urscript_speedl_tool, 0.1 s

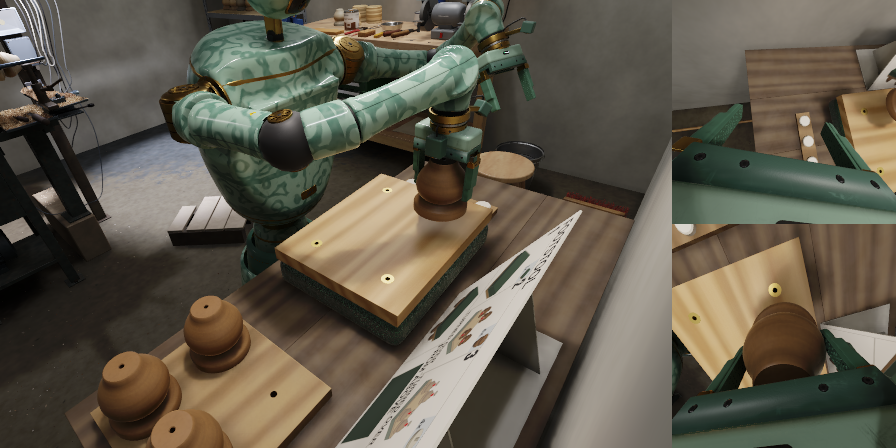R 180 392 656, 1 100 1, 70 0 -71, 97. L 400 328 921, 29 81 -50, -87 0 -49, 110. Base. Camera 568, -4 58 81, 100 7 0

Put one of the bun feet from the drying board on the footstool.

speedl(in_tool([0.075, 0.000, 0.018, 0.00, 0.00, 0.00]), a=5) # right
rq_move(53) # right
speedl(in_tool([0.000, 0.000, 0.000, 0.00, 0.00, 0.00]), a=5) # left
rq_move(0) # left
set_base([0.000, 0.000, 0.00])
